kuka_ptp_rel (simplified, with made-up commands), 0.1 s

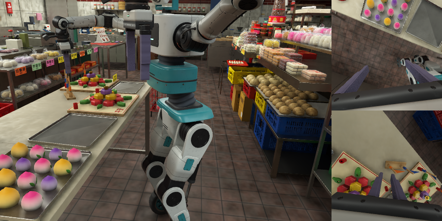R joints 107 55 -108 86 -89 96 25, 494 -410 186, -6 -21 -98, 8 -98 21, 28. L joints 9 117 8 113 122 -95 25, 326 407 323, 0 0 -100, 0 -100 0, 128. Torso joints 377. Base. Camera 535 1126 467, -36 -87 -34, -93 38 2

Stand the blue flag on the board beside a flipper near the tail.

R: PTP_REL {A1 0.03, A2 0.25, A3 0.02, A4 0.21, A5 -0.21, A6 -0.12, A7 -1.18}
